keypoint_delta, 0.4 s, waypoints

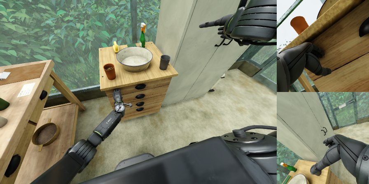R 279 124 417, -32 38 87, 95 9 31, 81, tips 13 -10 103, 18 89 104, 3 90 105, -11 90 102, -24 88 86. L -154 630 481, -9 73 68, 28 67 -68, 47, tips 12 -9 105, 18 -69 106, 4 -67 106, -11 -71 103, -23 -73 92. Camera 655, 0 78 62, 100 0 0

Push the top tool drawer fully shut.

R499500500 L511481429519526466497489518t500519499i500478498m500470498r500482499l500486495
